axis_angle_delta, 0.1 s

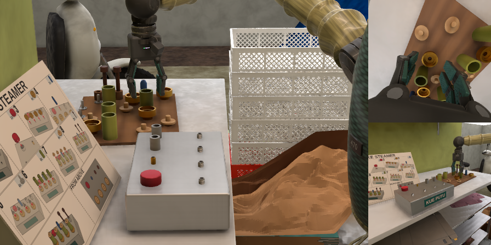R 594 -437 93, 0 0 -100, 100 9 0, 62. Camera 732 1112 581, -14 -92 -35, -99 16 -2

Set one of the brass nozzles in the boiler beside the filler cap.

position: 0.1 0.0 -0.4
